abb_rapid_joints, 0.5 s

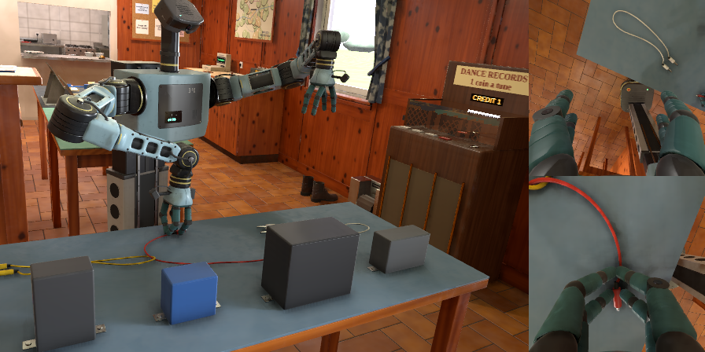R joints 88 59 -114 129 71 -78 -97, 340 -221 18, -2 -12 -99, -99 17 0, 0, tips 19 -7 131, 19 5 130, -19 11 131, -19 -12 131. L joints 113 49 -83 83 -77 115 -52, 487 278 359, 0 0 -100, 0 -100 0, 112, tips 19 66 131, 19 -66 131, -19 -66 131, -19 66 131. Torso joints 724. Base. Camera 1248 -1047 571, -56 77 -29, 79 61 9
T_ROB_R: MoveAbsJ [87.7,59.4,-113.7,128.8,71.4,-77.8,-97.3], vmax, fine, tool0;
T_ROB_R: g_MoveTo 0.0;
T_ROB_R: Set_thumb [18.6,-7.1,130.5];
T_ROB_R: Set_index [18.6,5.3,130.5];
T_ROB_R: Set_middle [-18.6,11.3,131.4];
T_ROB_R: Set_ring [-18.6,-11.6,131.3];
T_ROB_L: MoveAbsJ [112.8,49.0,-83.0,83.4,-76.8,115.5,-51.7], vmax, fine, tool0;
T_ROB_L: g_MoveTo 111.7;
T_ROB_L: Set_thumb [18.6,66.1,131.0];
T_ROB_L: Set_index [18.6,-66.1,131.0];
T_ROB_L: Set_middle [-18.6,-66.1,131.0];
T_ROB_L: Set_ring [-18.6,66.1,131.0];
Set_torso [724.3];
Set_base [0.0,0.0,0.0];

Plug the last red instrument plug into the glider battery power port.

T_ROB_R: MoveAbsJ [89.6,60.4,-112.2,130.5,73.8,-80.1,-97.4], vmax, fine, tool0;
T_ROB_R: g_MoveTo 0.5;
T_ROB_R: Set_thumb [18.6,-4.3,129.1];
T_ROB_R: Set_index [18.6,1.7,128.8];
T_ROB_R: Set_middle [-18.6,4.0,128.7];
T_ROB_R: Set_ring [-18.6,-4.5,128.5];
T_ROB_L: MoveAbsJ [112.9,49.1,-83.0,83.5,-76.7,115.5,-51.6], vmax, fine, tool0;
Set_base [0.1,0.0,0.0];
